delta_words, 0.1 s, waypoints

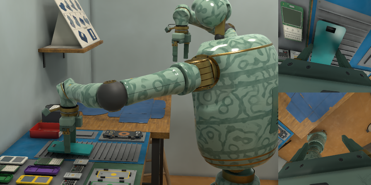R 203 255 1848, 0 100 0, 52 0 85, 110. L -252 515 1337, -1 100 0, 7 0 100, 75. Base. Camera 548, 0 23 97, 100 -1 0

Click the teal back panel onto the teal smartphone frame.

R right 1 tipaway 0 L right 29 up 7 away 29 tipaway 0 close 8 B500500500
